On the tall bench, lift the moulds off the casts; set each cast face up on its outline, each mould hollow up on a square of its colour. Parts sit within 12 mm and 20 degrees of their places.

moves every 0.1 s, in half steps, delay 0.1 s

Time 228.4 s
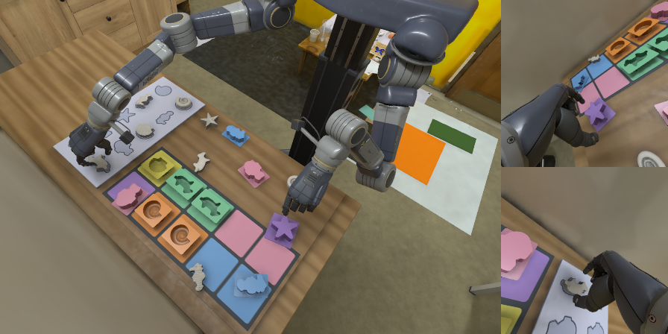C558 R399678359487598515426500432039t514510625i515585626m506543574r491540566l479539559e456626442 L541666324501600500561500579045t515495624i515412626m506457574r490459566l479461559e607673352

R558504445492484491500
R562508442490484490500
R560508444490484490500e510508471
R554508449491484489500
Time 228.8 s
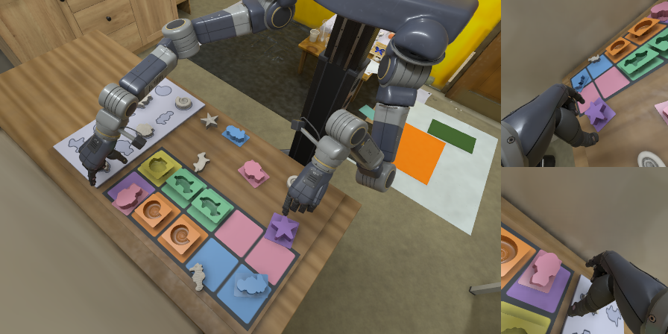C558 R411679347493600507435501424062t515494625i515600625m506543574r491540566l479539560e458628437 L541666324501600500561499579045t515495624i515412626m506457574r490459566l479461559e607673352

R546506455491484492500
R538504467492486493500
R525502480495490494500
R512500490496496495500
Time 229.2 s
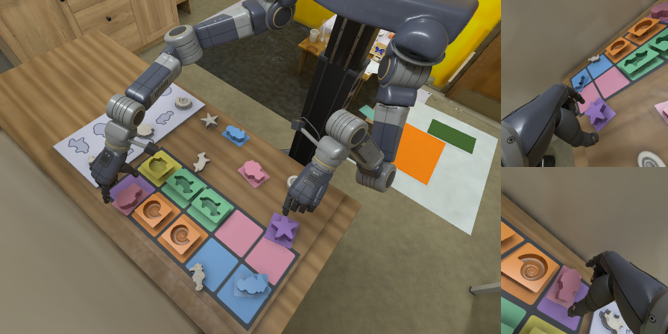C558 R420680337499600501444500417063t515494625i515600626m506543574r491540566l479539560e460630434 L541666324501600500561499579045t515495624i515412626m506457574r490459566l479461559e607673352

hold
hold
hold
hold
R503510503
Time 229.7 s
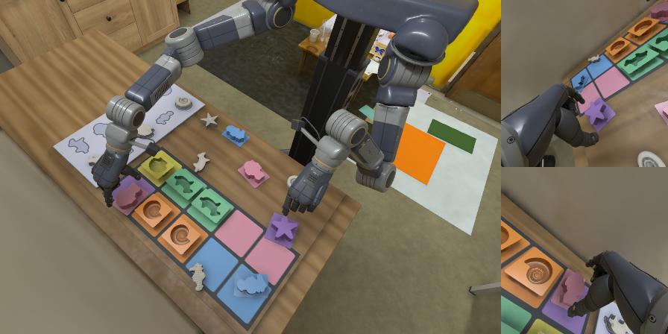C558 R421681336500600500445500417063t515494625i515600626m506543574r491540566l479539560e460631433 L541666324501600500561500579045t515495624i515412626m506457574r490459566l479461559e607673352

R504524505
R504536505
R501538504
R501532502
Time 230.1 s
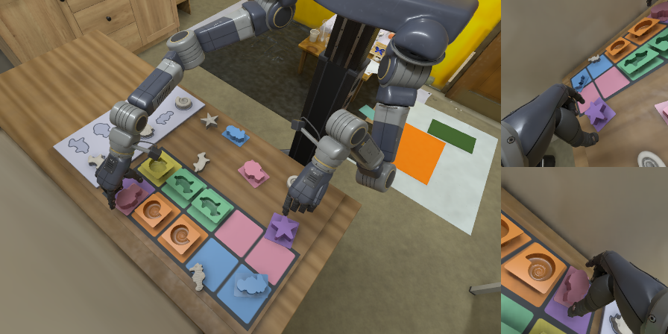C558 R421688337500600500445500417063t515494625i515600626m506543574r491540566l479539560e461634434 L541666324501600500561500579045t515495624i515412626m506457574r490459566l479461559e607673352

R501522502t500503500i500497500
R503512500t500511500i500489500
Rt500511500i500489500
Rt499510499i500490499
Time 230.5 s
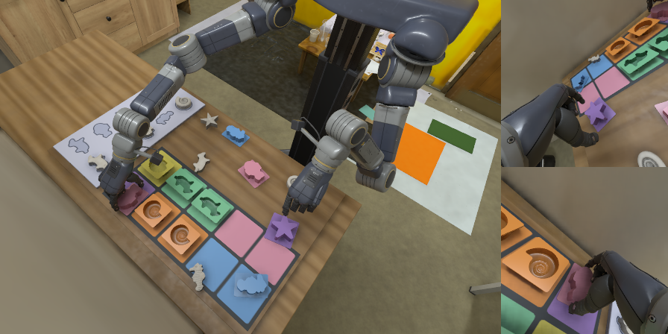C558 R421691337500600500445500417050t516502625i515591626m506543574r491540566l479539560e462636433 L541666324501600500561500579045t515495624i515412626m506457574r490459566l479461559e607673352

R503498503t499500500i500499500
Rt500506501i500494501m500500498r500500498l500501499
Rt501512501i501489501m500500497r500500497l501500497
Rt501513501i501487501m500500497l501500497
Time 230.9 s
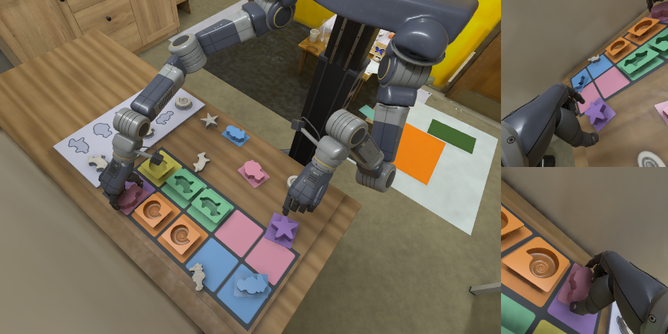C558 R421691337500600500445500417049t515503625i515590626m506543572r491540564l479539558e462636433 L541666324501600500561500579045t515495624i515412626m506457574r490459566l479461559e607673352

Rt501515500i501486500m500500497r500500497l501500497
Ri501486500m500500497r499500497
R501490502m500500497l500500498
R501480502t500514500m500500497r500500497l500500498
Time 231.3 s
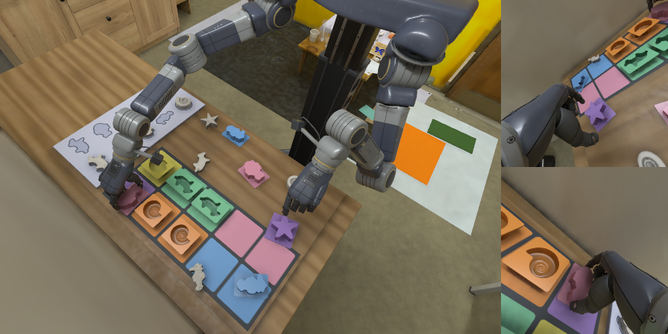C558 R421691337500600500445500417048t516503625i515590626m506543569r490540561l479539555e462636433 L541666324501600500561500579045t515495624i515412626m506457574r490459566l479461559e607673352

R501462502e494478502
R504450502m500500497r500501497l500501498e490472498
R508448501498502491500
R514450501495504481500m500500497l500501498
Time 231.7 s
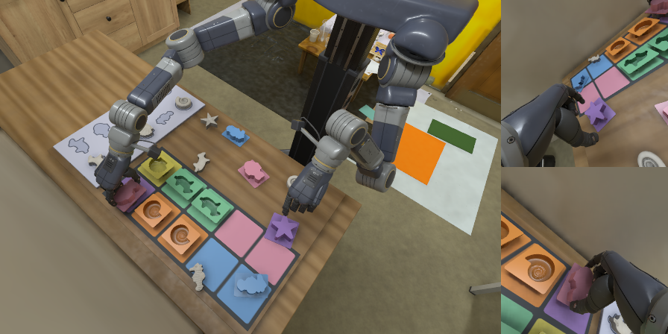C558 R422682337503600499444501417048t515503625i515590626m506544565r490541558l479540553e460631434 L541666324501600500561500579045t515495624i515412626m506457574r490459566l479461559e607673352

R520458502493508472500
R527468501494510467500m500501498r500501499l500501499
R537478501491510464500
R541482500491510464500
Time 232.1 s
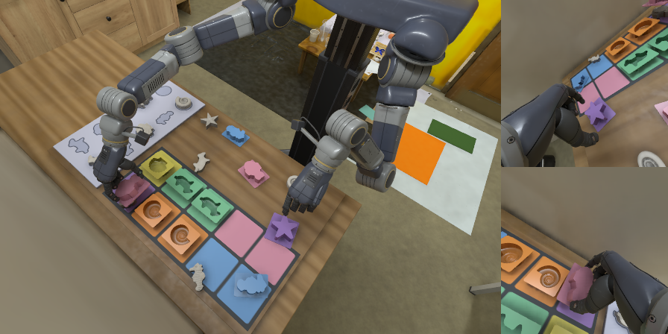C558 R428674336526596493440510420049t515503625i515590626m506544563r490541557l478541551e460630434 L541666324501600500561499579045t515495624i515412626m506457574r490459566l479461559e607673352

R541486500491512464500m500501500r499501499
R543486499491510464500 L501498502501500502500t500505500i500495500
R542486502492510465500e501510507 L497496503502504509500t500508500i500492500
R542486502492510465500 L490494500504508515500
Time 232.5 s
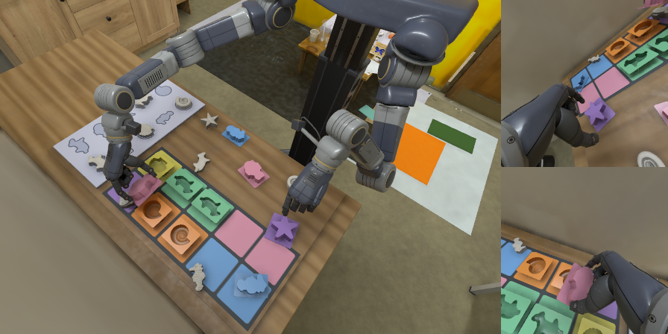C558 R438671335550585484438521424049t515503625i515590626m506545563r490542556l478541551e460633436 L540666324498600501562500579052t515499625i515407626m506457574r490459566l479461559e608674353

R542486502491510464500 L483492501506514523500
R544486500491510464500 L476488499508518529500
R544488500491512464500 L469486500510518531500
R544488500491512464500 L464484501510518531500
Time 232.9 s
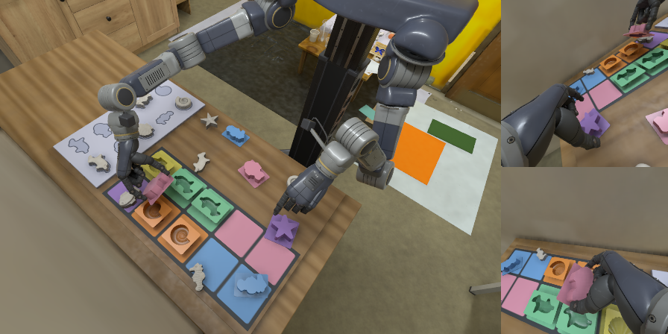C558 R448668335569567473439533428049t515503625i515590626m506545563r490542556l478541551e461639439 L534664324479597508570509571057t515502624i515404626m506457574r490459566l479461559e609676357

R544488500491510464500 L462486500507518531500
R544488500491510464500 L462484500507518531500
R544488500492510465500e511530514 L462484500508518532500
R544488500492510465500e513532516 L462486500510518531500
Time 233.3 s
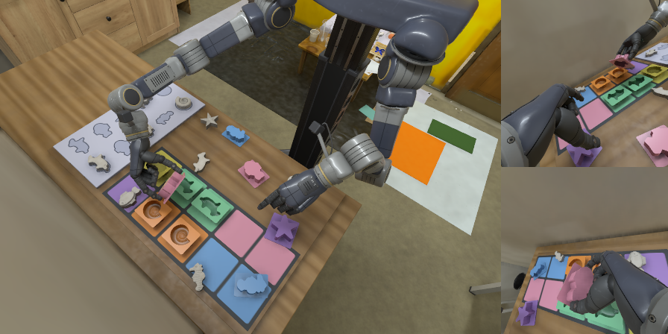C558 R458664334582545464444545430049t515503625i515590626m506545563r490542556l478541551e463646442 L524660324459590518576522561057t515502624i515404626m506457574r490459566l479461559e609678359

R546488499491510464500e517536515 L462486500510518531500
R547490501491510464500 L460486499508518532500
R547490501489510465500 L460486499508518532500
R547490501489510465500 L462486500510518531500
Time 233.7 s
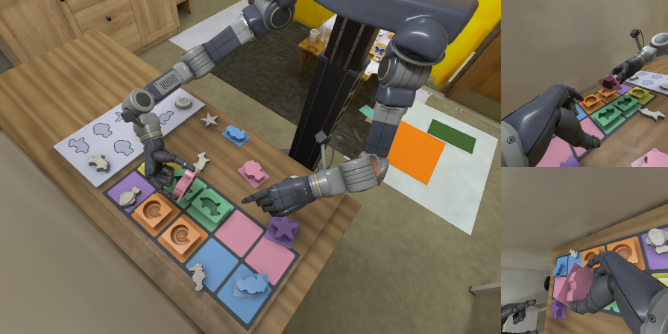C558 R468661334587519455452554431049t515503625i515590626m506545563r490542556l478541551e468655446 L515657324444577531577536552057t515502624i515404626m506457574r490459566l479461559e607679361

R548488499491510464500t502514500i500486500r500501500 L460486501510516531500
R548488499491510464500 L459486500507516531500
R547488498491512464500 L460488499507518531500
R546490499491512464500 L460488499510518531500
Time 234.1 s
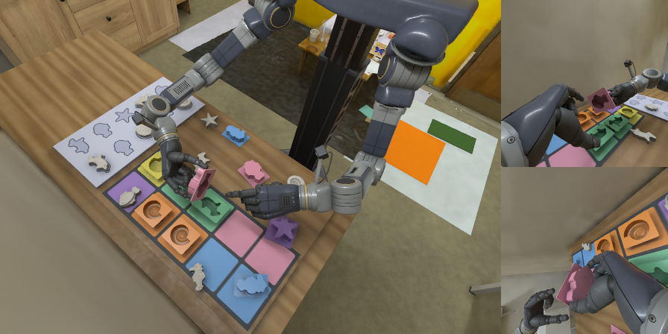C558 R478658333584491447463561430049t517503625i514590626m506545563r490543556l478541551e476665449 L505654324433560544574550545057t515502624i515404626m506457574r490459566l479461559e604678360

R544492500492510465500 L463488499510518531500
R540492501491510466500e538532513 L469490500508518529500
R531494500492508471500t499514500 L477492500507514528500
R521498501494506477500 L486494501506510521500
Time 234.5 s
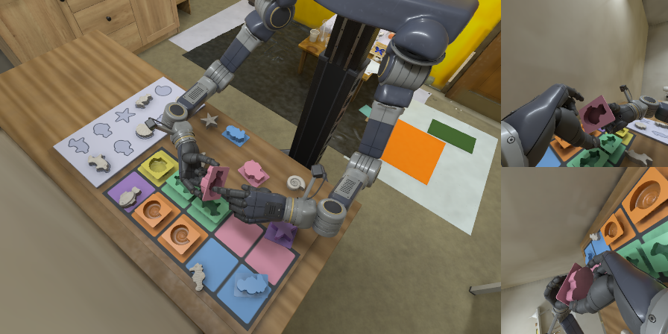C558 R486656332575468442473565429049t517503625i514590626m506545563r490543556l478541551e484673452 L498651324428541556567563539057t515502624i515404626m506457574r490459566l479461559e599676358

R513498503 L491496502503506510500
hold
R501498502500500500500
hold
L503500503
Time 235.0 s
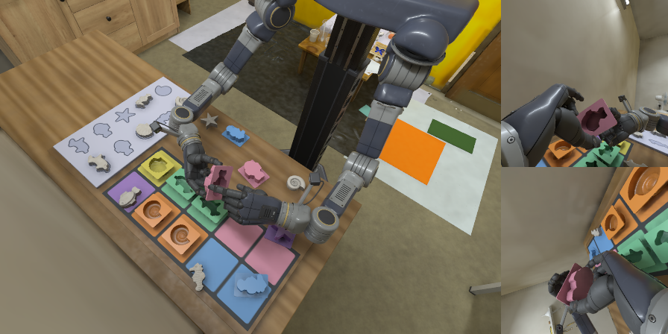C558 R487655332572463442476566428049t516504625i514590625m506545563r490543556l478541551e486674453 L496650324428537559565565539057t515502624i515404626m506457574r490459566l479461559e597676358

L498504510502498499500
L490508516504496499500
L482512522
L478512523502498499500
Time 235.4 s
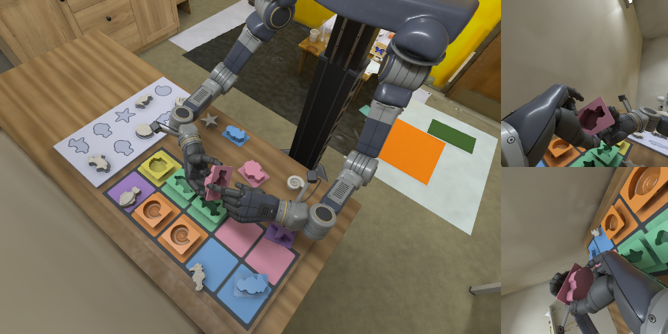C558 R487655332572463442476566428049t516504625i514590625m506545563r490543556l478541551e486674453 L494652327427537558565564541057t515502624i515404626m506457574r490459566l479461559e597677360

L479510519
L486506514t500496500i500503500
L493504508t500488500i500510500
L498500504t500488500i500510500
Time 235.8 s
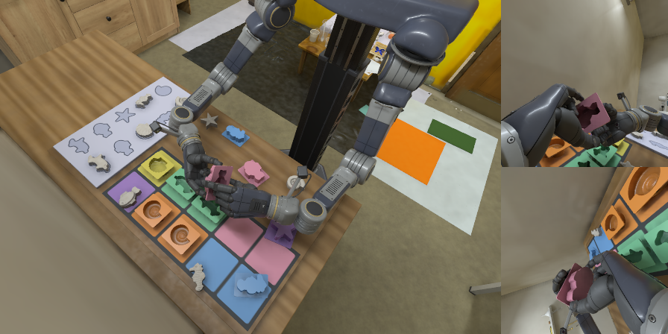C558 R487655332572463442476566428049t516503625i514590625m506545563r490543556l478541551e486674453 L491654330427537558565564542050t515498625i515408626m506457574r490459566l479461559e596678361

Lt500489500i500510500
Lt500489500i500510500
Rt499513500i502485500 Lt500501500i500499500
Lt500496500i500503500m500500499r500500499
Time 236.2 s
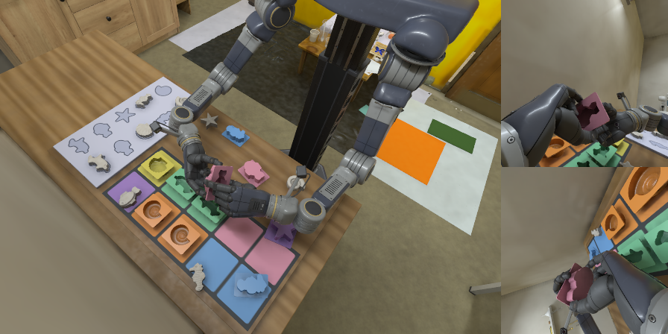C558 R487655332572463442476566428049t516503625i515590626m506545563r490543556l478541551e486674453 L490654330427537558565563542038t515489625i515416626m506457574r490459566l479461559e596678361

Lt500491499i501509499m500500497r500500497l500500497
Lt501486499i501513499
Lm500500497r500500497
Lt501484498i501514498m500500497r500500497l501499498
Rt500507500i500493500 Lm500500497l501499498
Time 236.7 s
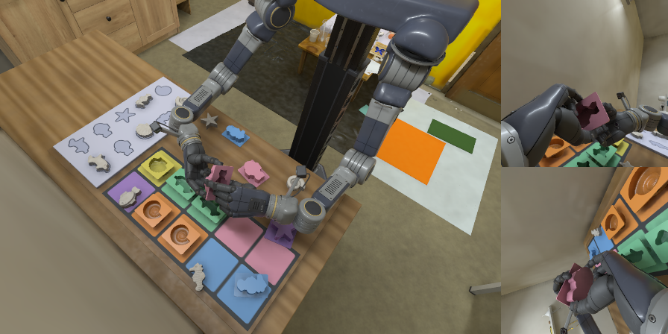C558 R487655332572463442476566428049t515503625i516590626m506545563r490543556l478541551e486674453 L490654330427537558565564542036t515488624i516418625m506456570r490460563l479460556e596678361

R501498502t499500500i499500500 L504498499i500514499m500500497r500500497l501499498
R503498500t500499500i500501500 L506496498m500500497l500500498
R504498499t500497500i500502500 L507496497m500500497r500499497l500500498
R504498499t500496500i500503500 L507496499
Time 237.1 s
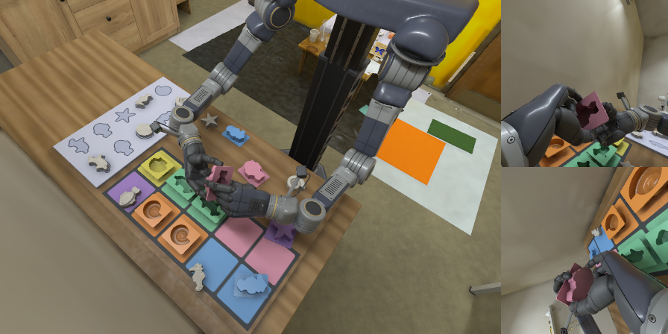C558 R487655332572463442476566428052t515501625i515592625m506545563r490543556l478541551e486674452 L491654330427537558565564542034t515486624i515418625m506456566r490460560l479459554e596678361

R504496499t500494500i500507500m500499503r500499502l500499501 L506496501t501487499m500500497r500499498l500499498
R503498503m500499506r500498504l500499504 L504496499
R498500507r500499503l500499503 L506496498m500499498r500499498e504496489
R487506513m500500506r500499506l501499505 L509496495
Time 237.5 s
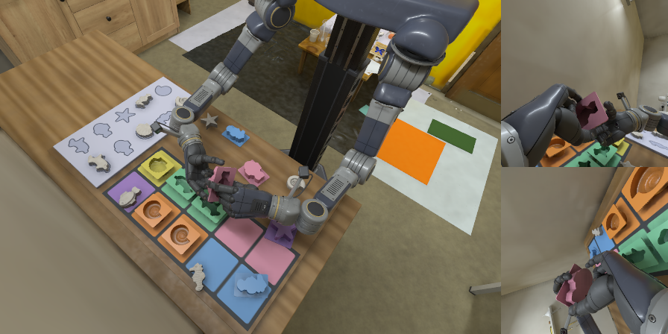C558 R487655332572463442476566428061t515495625i515599625m506544567r490541559l478540554e486674452 L492653329427537558565564542033t516486624i515419625m506456563r490459557l478459552e597677360

R478510520m500500505l501499504 L512492493
R470514524501498504500m500499505r500499505l501499504 L515492490497498497500
R465514523503496513500r500500502 L517496489496494488500
R463512517503494523500t500502501i500497501r500500502 L515502490495490481500
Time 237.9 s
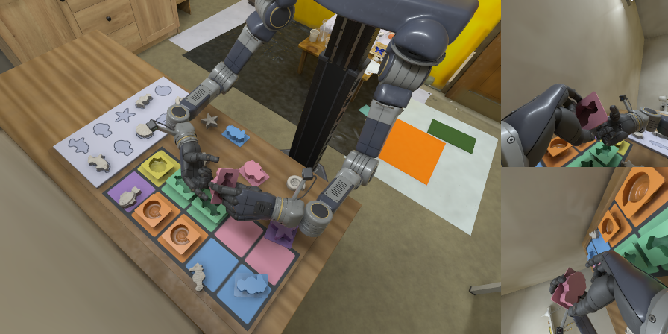C558 R482658336574465442475565429061t515495625i515599625m506543573r490540565l479539559e485674454 L494653327427539556566562542034t516486624i515419625m506455563r490458556l478459551e599677359

R460512511505490532500t500507501i500492501m500500499r500500499l500500499 L514506491493486475500
R459510507508488535500t500502500i500498500m500501500r500500501l500500501 L512514490492484471500
R458508503509488536500t500506501i500495501m500500499r500500499l500500499 L511518491490484469500
R459510500507488538500t500497499i500504499m500500501r500500501l501500501 L511520491489484470500
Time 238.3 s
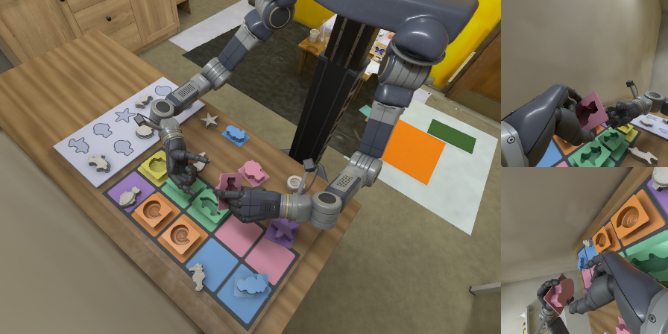C558 R473661338584486447465562429055t515499625i515594626m506544574r490540565l478539559e477667452 L497656324431556546572551546034t516486624i515419625m506455563r490458556l478459551e602677358

R460510499507488538500t500501500i500497500m499500500l501500500e456452481 L511520491489484470500
R460510499507490538500t500506500i500492500m500500497r500500498l500501498e461452483 L508522491490482469500
R462508500506490536500t500497499i500502499m500500501r500500501l500500501 L508522491490482469500
R462508500508488535500t500496499i500506499r500500501l500500501 L510522490490484469500
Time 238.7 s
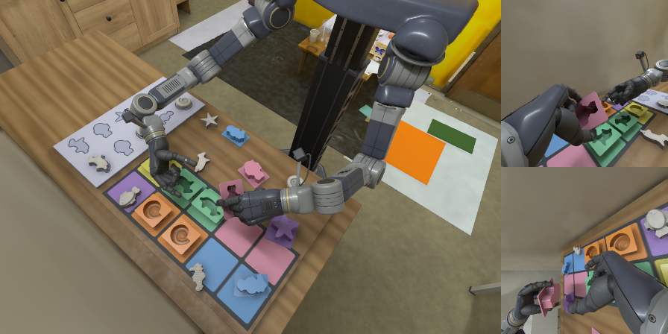C558 R464665338588513454455554429049t515502625i515589626m506544572r490540565l479539558e468657448 L499661321441574533576538553034t516486624i515419625m506455563r490458556l478459551e603676356

R462510500509488536500m500500502 L510522490489484470500
R460510499507490538500 L508522491489484470500
R463510499507490538500 L507522492490484469500
R464510501506490536500 L508522491492482471500t500487499i502514499r499499500
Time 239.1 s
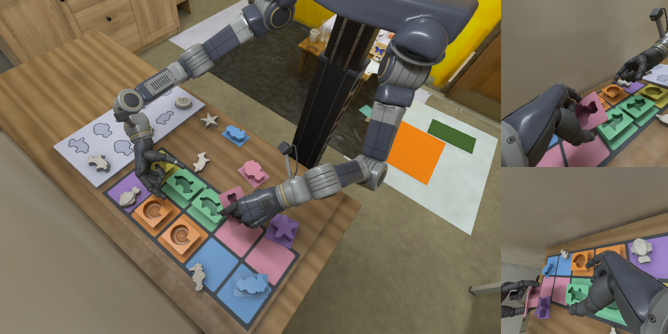C558 R455669338584540464448545428058t515497624i515596625m506543574r490540566l479539560e464648443 L501667318456587521576524560034t516486624i515419625m506455563r490458556l478459551e601673352

R464510501508488535500 L507522489492482471500
R465508498509488536500 L507522489490484469500
R465508498507490538500 L507524489489484470500e481478477
R466510499507490538500 L508528491489484470500
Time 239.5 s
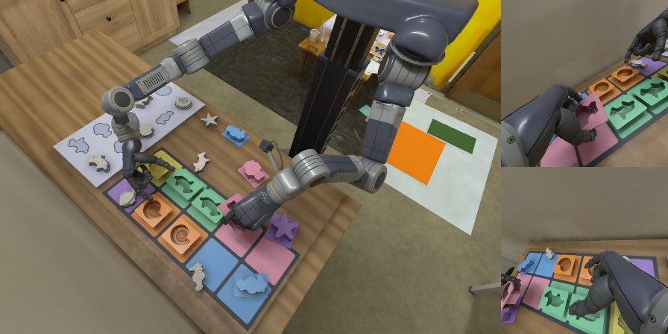C558 R446672337573563474443534425058t515497624i515596625m506543574r490540566l479539560e462641439 L503673315475596510572511568034t515486624i516419625m506455563r490457556l478459551e597669348

R464512501506488536500 L507532492490482469500
R466512499506488536500e495470484 L503536495491484474500
R466512499507490538500 L502542496492488478500
R466510499507490538500 L503544497495492484500
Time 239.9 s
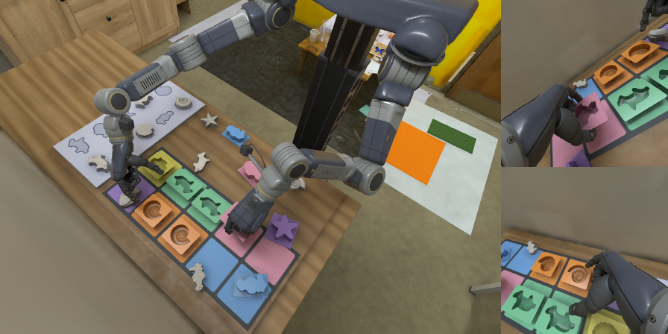C558 R437676337555582483442522422058t515497624i515596625m506543574r490540566l479539560e460635436 L505681313495600501565502576034t515486624i516419625m506455563r490457556l478459551e592667347

R466512499506488536500 L503544500
R466512499506488536500 L504538502
R469512500507490538500 L504530502
R472512500507490538500 L503520500
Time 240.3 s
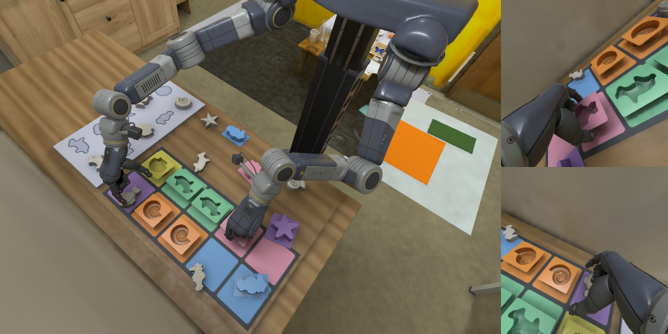C558 R428679337531595492445511418058t515497624i515596625m506543574r490540566l479539560e460633434 L505690312500600500563500578034t515486624i516419625m506455563r490457556l478459551e593669349

R474512500509488536500 L501512502
R480508501506490533500 L501506502
R487506500504492527500
R493504501504494517500
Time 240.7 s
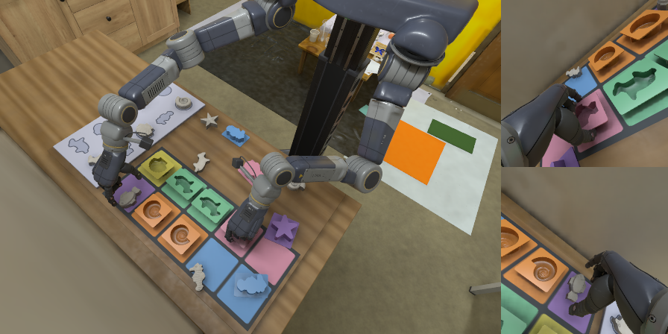C558 R422682337506600498450502414058t515497624i515596625m506543574r490540566l479539560e460633434 L505693312500600500563500578034t515486624i516419625m506455563r490457556l478459551e594670350

R498500501
hold
Lt502487499i500513499
hold
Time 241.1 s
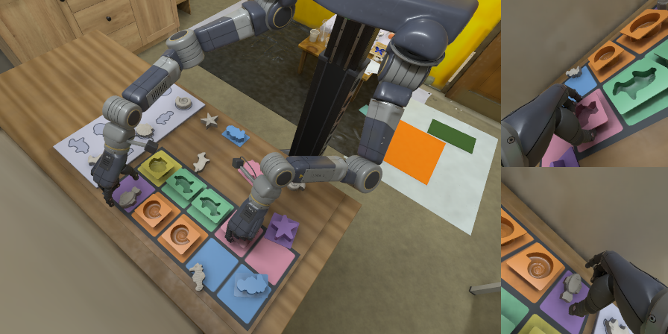C558 R420682337501600500451500413058t515497624i515596625m506543574r490540566l479539560e460632434 L505693312500600500563500578034t515486624i516419625m506455563r490457556l478459551e594670350

hold
hold
L503498500
hold
hold
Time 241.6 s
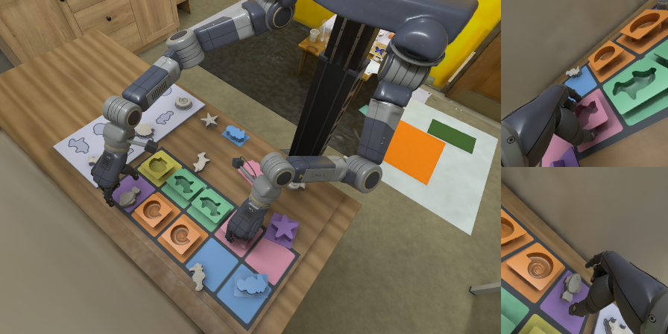C558 R420682337501600500451500413058t515497624i515596625m506543574r490540566l479539560e460633434 L505692312500600500563500578034t516486624i515419625m506455563r490457556l478459551e594670350

hold
L501500502t500493500i500507500
L501502502t499500500i500501500
Lt500501500i500499500
Lt500502500i500497500
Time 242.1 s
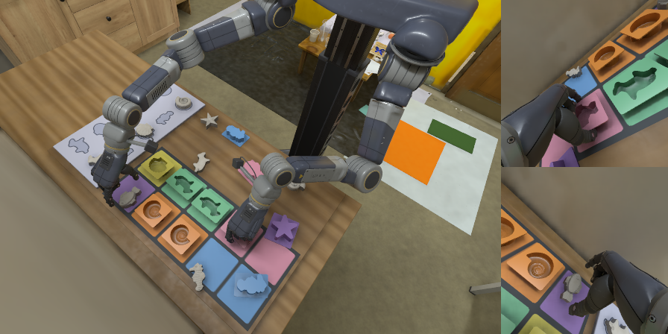C558 R421682337501600500451500413058t515497624i515596625m506543574r490540566l479539560e460633434 L505693312500600500563500578037t516488624i515418625m506455563r490457556l478459551e594670350

L503500500t500503500i500497500
Lt500508500i500493500m500501503r500501502l500501502
Lt500513500i501488500m500501506r500502504l500501504
Lm500500506r500501503l500501503
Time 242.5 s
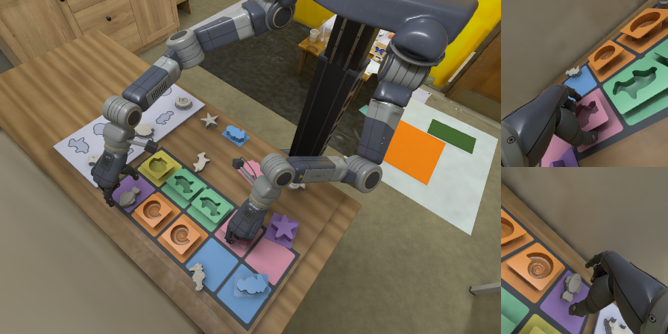C558 R420682337501600500451500413058t515497624i515596625m506543574r490540566l479539560e460633434 L505693312500600500563500578048t516496624i515409625m506456566r490458558l478459553e594670350

Li500495500m500500506r500501506l501502503
Lm500500506l501502503
R501500502 Lr500501505l501501503
R504510502500494503500 Lr500500502
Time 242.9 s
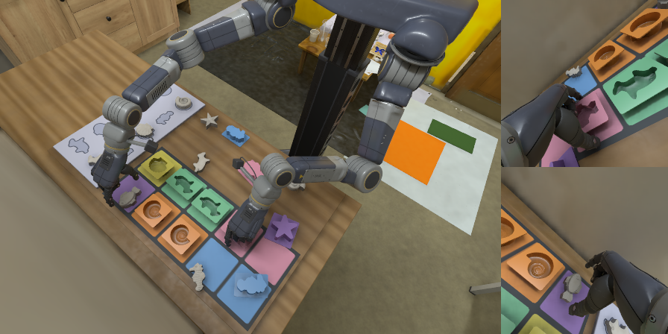C558 R420682337501600500451500413058t515497624i515596625m506543574r490540566l479539560e461633434 L505693312500600500563500578057t516502624i515404625m506457573r490460564l479462557e594670350

R506522501500488503500 Lt499500500r500500502l500500502
R506532501
R503538500
R503534503500498500500
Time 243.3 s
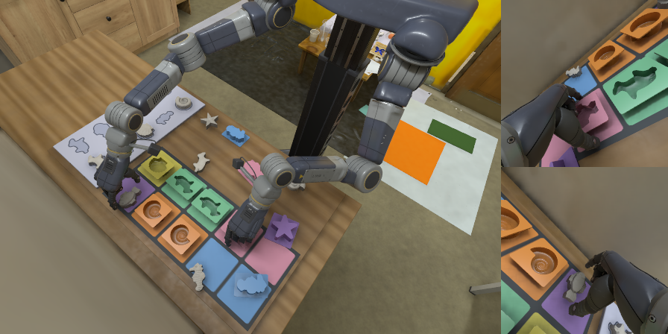C558 R421689337500600500456500410058t515497624i515596625m506543574r490540566l479539560e462636433 L505693312500600500563500578057t515502624i515404625m506456574r490460566l478462559e594670350

R501522502t500504500i500495500e505504493 Ll501499500
R504510502t500512500i500488500
R504502502t500512500i500488500
Rt500507500i500499500
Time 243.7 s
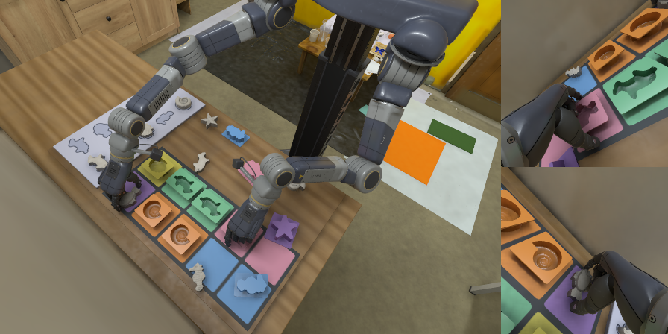C558 R421693337500600500457500410045t515506624i515587625m506543574r490540566l479539560e462637433 L505693312500600500563500578057t515502624i515404625m506456574r490460566l479461559e594670350

Rt500502500i500497500m500500499r500500499l500500499
Rt500504500i500493500m500500497r500500497l501500497
hold
Rt500507500i500491500m500500497r500500497l501501497
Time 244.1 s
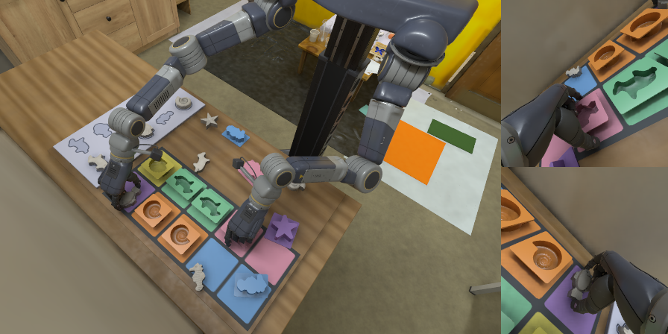C558 R421693337500600500457500410044t515506624i515587625m506543572r490540563l479539557e462637433 L505693312500600500563500578057t515502624i515404625m506456574r490460566l479461559e594670350

Rm500500497r500500497l501500497
Rt501508500i501492500m500500497l500500498
R503490500m500500497r500500497l500500498 L501490502
R503480500m500500497l500501498 L501480502
R503462500 L501466502
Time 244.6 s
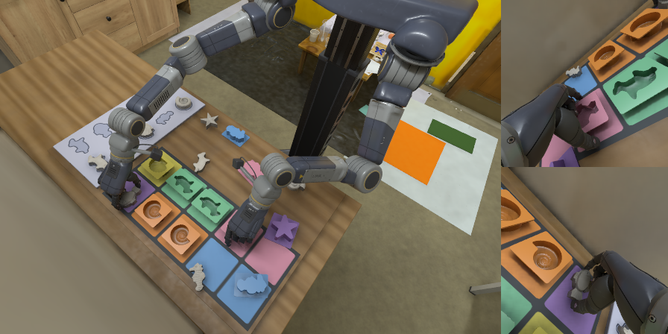C558 R421692337500600500457500410044t515506624i515586625m506544568r490540560l479540554e462636433 L505692312500600500563500578057t515502624i515404625m506456574r490460566l479461559e593670349

R501450504498502501500t500508500m500501498r500501498l500501499 L504456502e493480482
R498446510500510500500 L515454503500504500500e503484482
R492454519500518500500 L529458505500508500500t500495500i500504500
R487464529500528500500m500500499r500501499l500501499 L548470508500512500500t500487500i500512500
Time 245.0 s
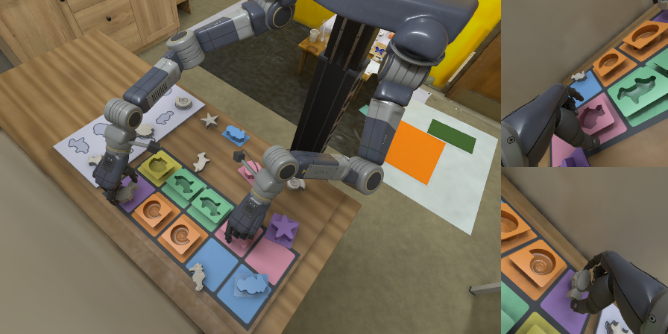C558 R420682338500600500452500412045t515506624i515586625m506544565r490541558l478541553e459632436 L507683313500600500565500576057t515502624i515404625m506456574r490460566l479461559e594667346

R482476538500534500500 L564480510500516500500i500512500
R478484546500536500500 L578490511502516499500t500497500i500503500r500500499
R473492553500536500500e489490527 L584496512500516500500t501492500i501507500m500500498r500500498l500500499
R470496555501536502500 L580500513500516500500t500499500i500502500m500500501r501500500l500500501
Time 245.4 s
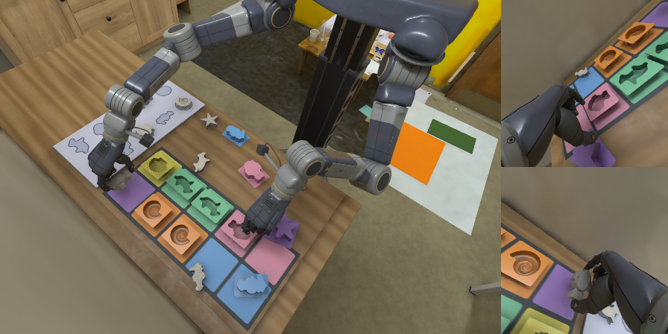C558 R415678347500600500432499427044t515506624i515586625m506544565r490542557l478542552e457630443 L521679314500600500573500569041t515492624i515415626m506456574r490460566l479461559e605672351

R472494554500536500500 L568502511502516499500t500493500i500508500m500500499r500500499l500500499
R472496554500538500500 L553502508502514499500t500501500i500499500m500500501r500500501l500500501
R472496554502538499500 L536500507500510500500i500498500
R472496554502536499500 L518500503500506500500
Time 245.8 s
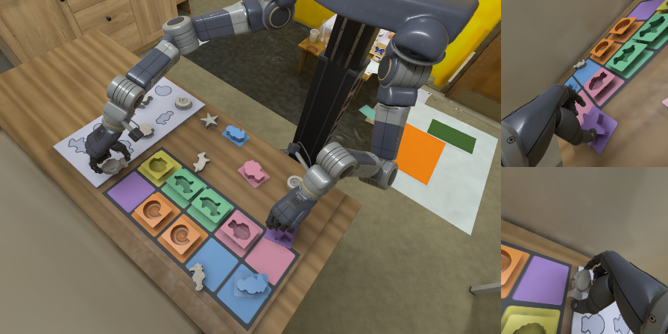C558 R409677359499600500414499449044t515506624i515586625m506544565r490542557l478542552e455630449 L535679317500600500580501560034t515487624i515420626m506456573r490460566l479461559e612676357

R472496554500536500500
R472496554501536502500e496490514 L503498500
R472494554501536502500
R472494554500536500500
